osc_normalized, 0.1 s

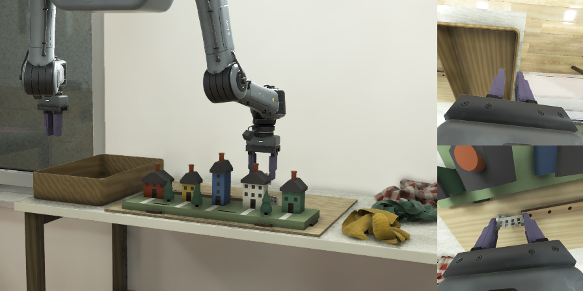R 383 -289 112, 0 0 -100, 2 100 0, 54. L 302 418 210, 0 0 -100, 12 99 0, 25. Base. Camera -1636 -990 517, 91 38 -15, 39 -92 1

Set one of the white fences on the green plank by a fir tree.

[-0.030, 0.142, 0.029, 0.000, 0.000, 0.000, 0.04, 0.000, 0.000, 0.000, 0.000, 0.000, 0.000, 0.47, 0.000, 0.000, 0.000]
